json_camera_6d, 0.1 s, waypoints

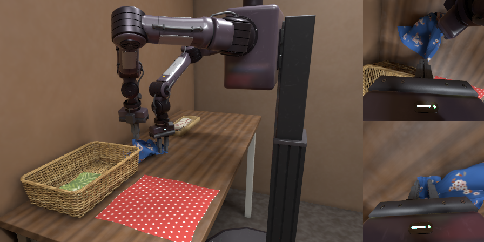R -86 134 1224, 3 96 28, -82 18 -54, 21. L -190 62 1097, 3 90 43, 98 6 -21, 0. Base. Camera 489, -3 -96 -29
{"right": {"position": [-0.086, 0.134, 1.224], "rotation": [0.565, 0.219, -0.796, -0.825, 0.182, -0.535], "gripper": 0.021}, "left": {"position": [-0.190, 0.062, 1.097], "rotation": [0.217, -0.425, 0.879, 0.976, 0.063, -0.211], "gripper": 0.000}, "base": [0.000, 0.000, 0.000]}

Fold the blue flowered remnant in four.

{"right": {"position": [-0.088, 0.138, 1.222], "rotation": [0.568, 0.217, -0.794, -0.822, 0.186, -0.538], "gripper": 0.011}, "left": {"position": [-0.189, 0.061, 1.097], "rotation": [0.217, -0.425, 0.879, 0.976, 0.062, -0.211], "gripper": 0.000}, "base": [0.000, 0.001, 0.001]}
